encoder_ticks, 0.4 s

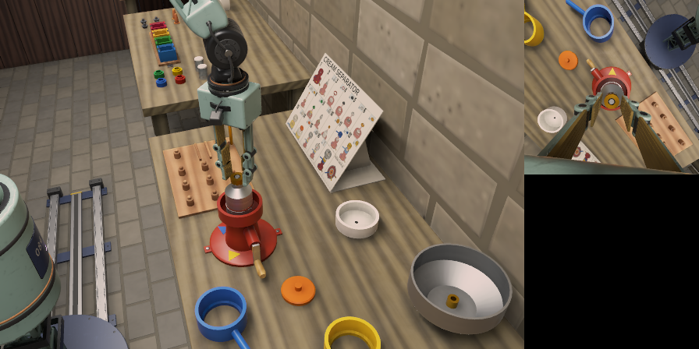R joints 5 31 121 0 28 130, 660 -57 239, 0 0 -100, -71 70 0, 46. Torso joints 161. Camera 487 -977 974, 20 76 -62, 96 -28 -4
2106,2402,3426,2045,2365,3524,46,161

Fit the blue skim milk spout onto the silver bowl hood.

2148,2373,3436,2043,2384,3427,46,161
